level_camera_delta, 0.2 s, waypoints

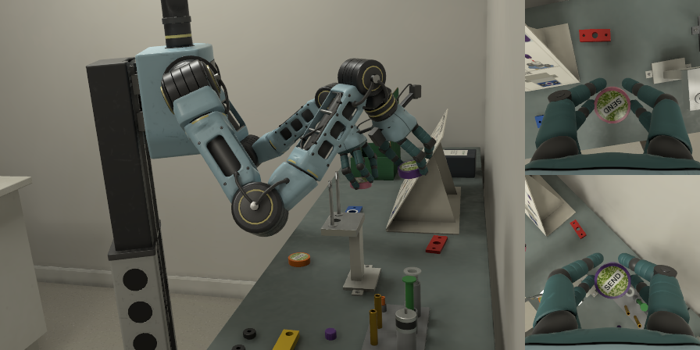R 283 309 1136, 51 82 27, 47 0 -88, 18, tips 19 -19 129, 19 15 128, -19 33 131, -19 -33 131. L 227 422 1418, 33 93 -17, -48 1 -88, 19, tips 19 20 129, 19 -15 128, -19 -33 131, -19 33 131. Base. Camera 610, -2 27 96, 100 8 0

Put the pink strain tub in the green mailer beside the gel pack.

R500500500500500500501t500500500i500500501m500485497r500515497 L500500500500500500499t500501500i500500500m500515497r500485497 B500507498
